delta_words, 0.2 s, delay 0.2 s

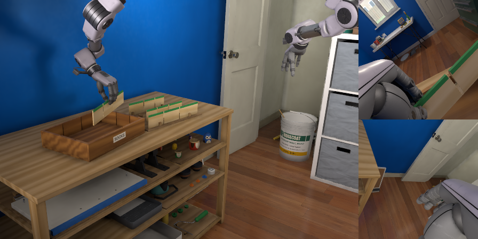R 512 329 1632, 0 100 0, -2 0 100, 96, tips 15 -12 123, 26 105 124, 5 106 125, -16 106 122, -40 102 103. L -304 459 1525, 13 99 -6, -90 15 42, 0, tips 15 -42 123, 21 -56 125, 5 -53 125, -11 -50 122, -29 -51 110. Base. Camera 1377, 1 33 94, 100 -2 0

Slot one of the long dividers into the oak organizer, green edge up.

R right 0 L left 23 down 13 near 36 tipnear 1 cw 19t505466481i498522489m500510494r501507497l500500500 B500500500
